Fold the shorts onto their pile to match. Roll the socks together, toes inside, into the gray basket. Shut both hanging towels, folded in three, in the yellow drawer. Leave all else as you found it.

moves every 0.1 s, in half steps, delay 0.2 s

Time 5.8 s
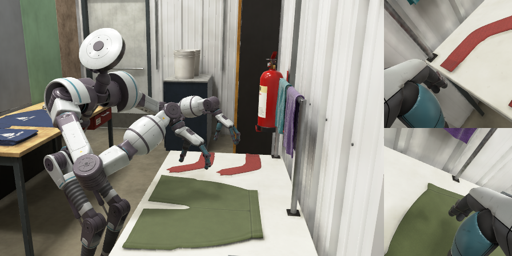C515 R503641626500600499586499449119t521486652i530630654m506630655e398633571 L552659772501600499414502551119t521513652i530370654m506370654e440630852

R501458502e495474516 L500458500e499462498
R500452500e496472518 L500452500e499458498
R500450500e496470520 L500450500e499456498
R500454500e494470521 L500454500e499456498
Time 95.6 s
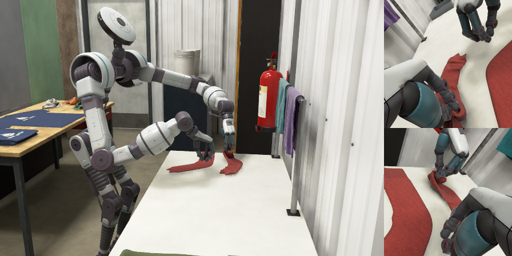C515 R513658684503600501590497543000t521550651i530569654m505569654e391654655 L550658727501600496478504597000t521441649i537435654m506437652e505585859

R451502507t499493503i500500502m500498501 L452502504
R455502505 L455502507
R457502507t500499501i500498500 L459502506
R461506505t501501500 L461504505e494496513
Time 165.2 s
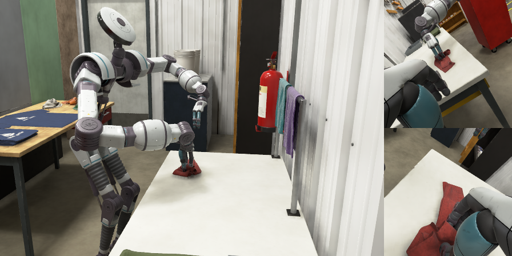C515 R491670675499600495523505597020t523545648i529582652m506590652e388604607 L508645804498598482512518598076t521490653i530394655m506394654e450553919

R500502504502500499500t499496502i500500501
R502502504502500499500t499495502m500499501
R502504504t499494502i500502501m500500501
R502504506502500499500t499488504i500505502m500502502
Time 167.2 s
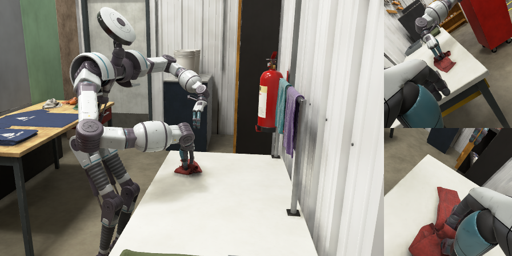C515 R492670680500600501523499597005t522549651i530574654m506575653e388607608 L508645804498598482512518598076t521490653i530394655m506394654e450553919

hold
Rt503527488m500491496
Rt503528488m500490496
Ri499480492
R500500500502500499500
R500488500506500500500
R500476500510500498500
R501468497512500497500m501490496
R498464496514500497500
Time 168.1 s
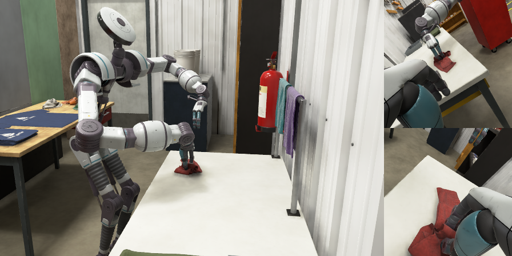C515 R492669680501600503523497597005t522549652i530574654m506575654e387607608 L508645804498598482512518598076t521490653i530394655m506394654e450553919

R498464496516500496500
R498466496518500497500e484492492
R500468496518500497500
R500472496518500497500
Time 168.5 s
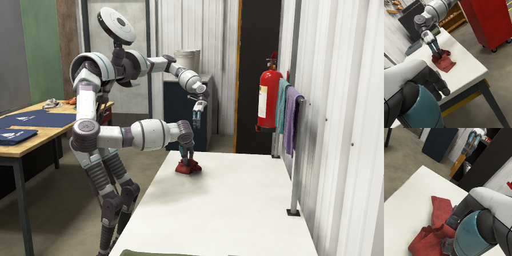C515 R492662680503599512522488597005t522549652i530574654m506575654e384606607 L508645804498598482512518598076t521490653i530394655m506394654e450553919

R499478498517500495500
R499484498514500497500
R499490498512500497500
R501494497508500499500
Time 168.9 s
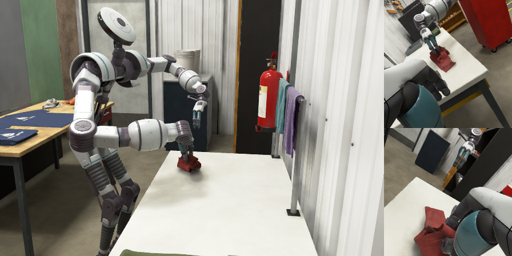C515 R492656680506597524522475594005t522550652i530574654m506575654e381605606 L508645804498598482512518598076t521490653i530394655m506394654e450553919

hold
R500500500502500499500
hold
hold
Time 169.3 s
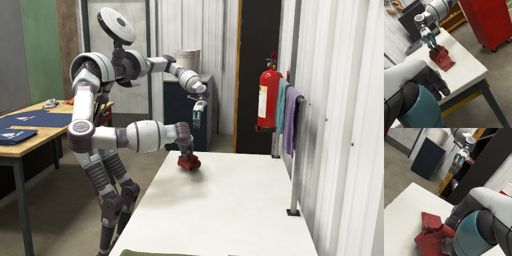C515 R493654679507595530522470593005t522550652i530574654m506575654e380606606 L508645804498598482512518598076t521490653i530394655m506394654e450553919

hold
hold
hold
hold
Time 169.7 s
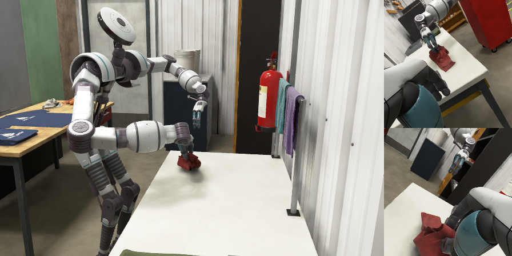C515 R492654680507595530522469593005t522550652i530574654m506575654e380607606 L508645804498598482512518598076t521490653i530394655m506394654e450553919

hold
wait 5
R500502500504500500500
R499502498508498499500
R499502498510496498500
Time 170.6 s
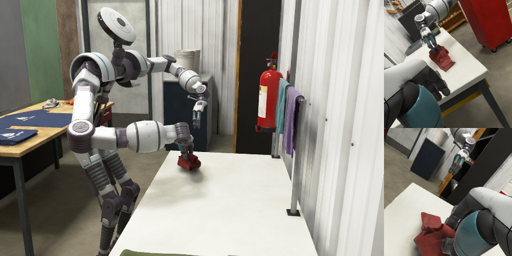C515 R492654680507595530522469593005t522550652i530574654m506575654e380607606 L508645804498598482512518598076t521490653i530394655m506394654e450553919

R501500497508496499500
R501500497508498499500
R499500498510498498500
R499502498510498498500
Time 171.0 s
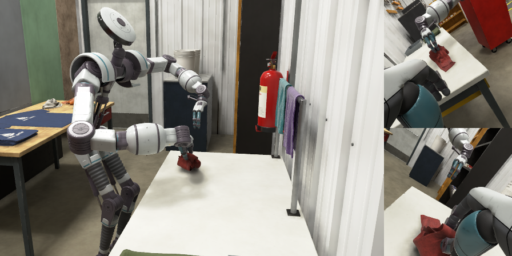C515 R492654679507593536519463591005t522550652i530574654m506575654e380608607 L508645804498598482512518598076t521490653i530394655m506394654e450553919

R499502498510496498500
R500500496510496498500
R500500496510496498500
R499502498510498498500
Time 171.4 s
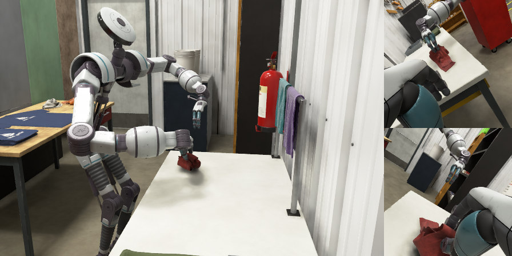C515 R492654679508590543517456588004t523550652i530574654m506575654e379611608 L508645804498598482512518598076t521490653i530394655m506394654e450553919

R499502498510498498500
R499502498510496498500
R501500497510496498500
R501502497510496498500
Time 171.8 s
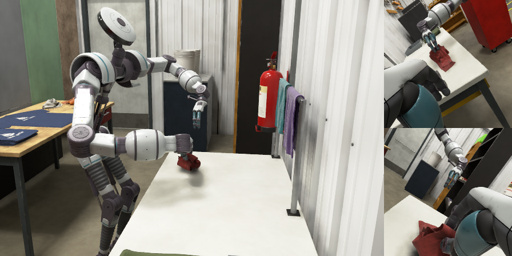C515 R492654679508587549515450585004t523550652i530574654m506575654e379613609 L508645804498598482512518598076t521490653i530394655m506394654e450553919

R500502496510498498500
R500504494513496499500
R499508492513496499500
R499510492511496500500e507508508
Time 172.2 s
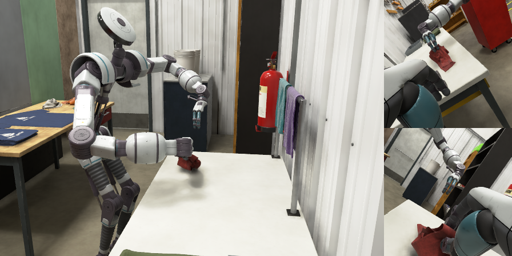C515 R492654679508583556512444582004t523550651i530574654m506575654e379615611 L508645804498598482512518598076t521490653i530394655m506394654e450553919

R500514489510496498500m500489495e507508506
R499514487510496498500
R498518486510496498500
R500514483508496499500
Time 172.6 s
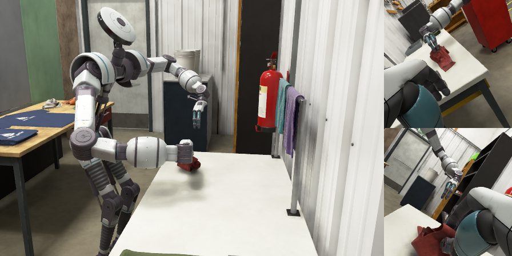C515 R492656677508578562509437577004t523550651i531574654m506575654e380617613 L508645804498598483512518598076t521490653i530394655m506394654e450553919

R499516481506496500500
R498516479
R498514475
R497514471
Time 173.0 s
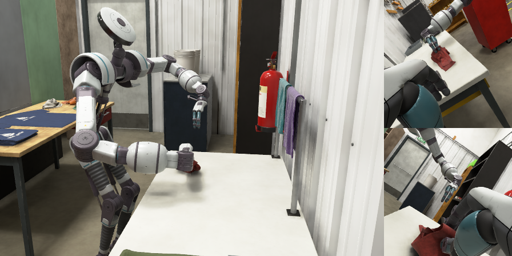C515 R492659674506574567506433574004t523550651i531575654m506575654e382620615 L508645804498598483512518598076t521490653i530394655m506394654e450553919

R497514467
R498514468
R498512473
R497510477496500502500
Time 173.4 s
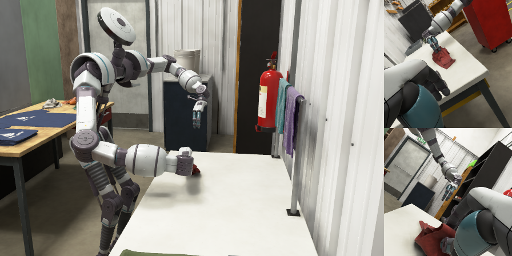C515 R491662667506574567507433574004t523550651i531575654m506575654e382621615 L508645804498598482512518598076t521490653i530394655m506394654e450553919

R498508479492500501500e501484491
R499506481490500502500
R500504483489500500500
R498506486490500502500
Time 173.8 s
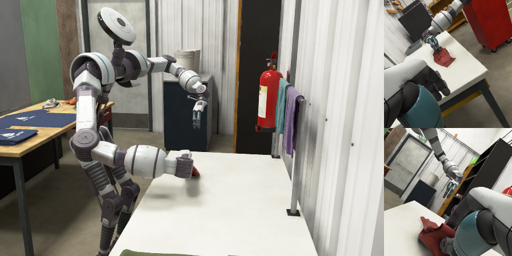C515 R491664663506576564507436576004t523550651i531575654m506575654e382620614 L508645804498598482512518598076t521490653i530394655m506394654e450553919

R498502486489500500500
R499502487489500500500
R500502489489500500500
R500502494486500502500
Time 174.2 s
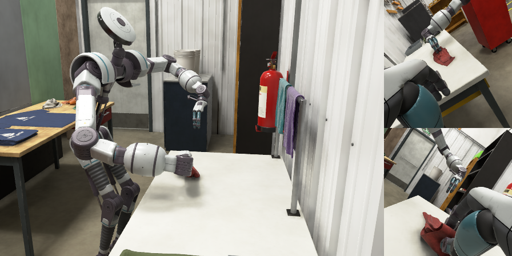C515 R491665659506581559507441581004t523550651i531574654m506575654e382617613 L508645804498598482512518598076t521490653i530394655m506394654e450553919

R498502496479500502500
R500502500471500503500
R501500502467500503500
R500500504467500503500
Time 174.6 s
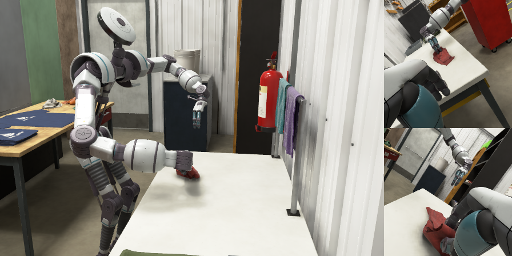C515 R490666658505587548508451587004t523550652i530574654m506575654e381614611 L508645804498598482512518598076t521490653i530394655m506394654e450553919

R500500504467500503500e503466481
R500502504467500503500
R502500504467500503500
R501500502479500502500t503528487
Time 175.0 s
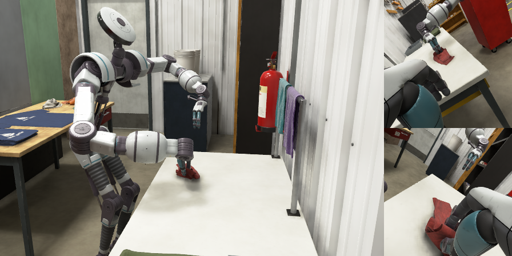C515 R490667658502596526509474596004t523550652i530574654m506574654e381608608 L508645804498598482512518598076t521490653i530394655m506394654e450553919

hold
hold
R500502500500500500500
hold
